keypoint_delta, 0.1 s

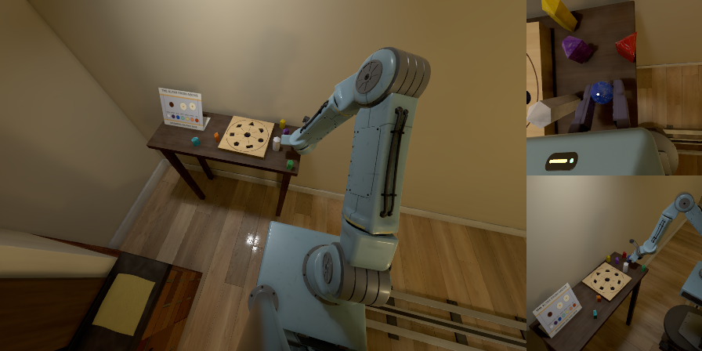R 160 645 560, 6 75 65, 100 0 -10, 25. Camera 699, 0 87 50, 100 0 0

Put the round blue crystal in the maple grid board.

R489458502510501499491501500
